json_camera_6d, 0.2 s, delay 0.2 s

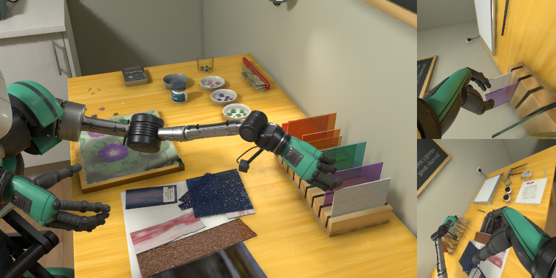R -226 95 820, 73 -12 68, 58 64 -51, 96, tips 15 -12 123, 21 106 124, 4 106 125, -13 107 122, -28 104 102. L 291 90 1037, 84 27 47, -28 -54 79, 28, tips 15 -25 124, 24 -68 125, 6 -69 125, -10 -40 66, -21 -39 59. Camera 816, -2 -82 -57
{"right": {"position": [-0.226, 0.095, 0.820], "rotation": [0.369, -0.761, -0.533, 0.578, 0.637, -0.509], "gripper": 0.096, "thumb": [0.015, -0.012, 0.123], "index": [0.021, 0.106, 0.124], "middle": [0.004, 0.106, 0.125], "ring": [-0.013, 0.107, 0.122], "little": [-0.028, 0.104, 0.102]}, "left": {"position": [0.291, 0.090, 1.037], "rotation": [-0.470, 0.797, 0.381, -0.276, -0.542, 0.794], "gripper": 0.028, "thumb": [0.015, -0.025, 0.124], "index": [0.024, -0.068, 0.125], "middle": [0.006, -0.069, 0.125], "ring": [-0.010, -0.040, 0.066], "little": [-0.021, -0.039, 0.059]}}

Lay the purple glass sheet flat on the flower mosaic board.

{"right": {"position": [-0.226, 0.094, 0.820], "rotation": [0.369, -0.761, -0.533, 0.578, 0.637, -0.509], "gripper": 0.096, "thumb": [0.015, -0.012, 0.123], "index": [0.021, 0.106, 0.124], "middle": [0.004, 0.106, 0.125], "ring": [-0.013, 0.107, 0.122], "little": [-0.028, 0.104, 0.102]}, "left": {"position": [0.311, 0.096, 1.048], "rotation": [-0.467, 0.798, 0.381, -0.276, -0.541, 0.795], "gripper": 0.028, "thumb": [0.015, -0.025, 0.124], "index": [0.024, -0.068, 0.125], "middle": [0.006, -0.068, 0.125], "ring": [-0.010, -0.040, 0.066], "little": [-0.021, -0.039, 0.059]}}
